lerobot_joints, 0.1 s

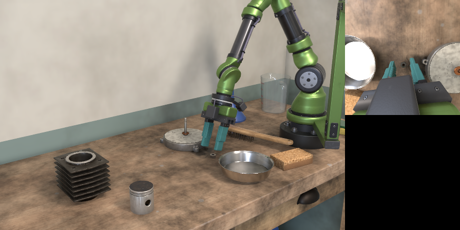R joints 17 22 46 135 -32 15 -7, 304 182 44, 20 28 -94, 81 -58 0, 40. Camera 250 1325 509, 14 -94 -31, -99 -14 -2
{"j1.pos": 17.3, "j2.pos": 22.1, "j3.pos": 46.3, "j4.pos": 135.0, "j5.pos": -31.5, "j6.pos": 14.9, "j7.pos": -7.5, "grip.pos": 43}

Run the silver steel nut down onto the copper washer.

{"j1.pos": 16.8, "j2.pos": 23.3, "j3.pos": 45.6, "j4.pos": 134.7, "j5.pos": -32.5, "j6.pos": 14.8, "j7.pos": -8.3, "grip.pos": 43}
